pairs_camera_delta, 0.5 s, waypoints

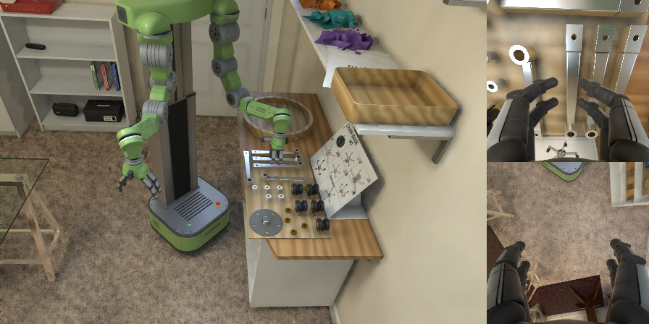R -413 110 1366, -7 75 65, 98 18 -10, 126, tips 18 -74 147, 18 74 147, -18 74 147, -18 -74 147. L 160 -14 1746, -7 75 65, -4 -66 75, 31, tips 18 24 146, 18 -23 147, -18 -24 146, -18 23 147. Base. Camera 1978, 7 -75 -65

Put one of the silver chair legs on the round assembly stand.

R: position x=+0 y=+0 z=+0 | L: position x=-2 y=+34 z=+39 rotation rx=+0.1 ry=-0.3 rz=-0.4 grip=+1 thumb thumb_x=+0 thumb_y=+0 thumb_z=+0 index index_x=+0 index_y=+0 index_z=+0 middle middle_x=+0 middle_y=+0 middle_z=+0 ring ring_x=+0 ring_y=+0 ring_z=+0 | base forward=+0 left=+0 turn_left=+0.0
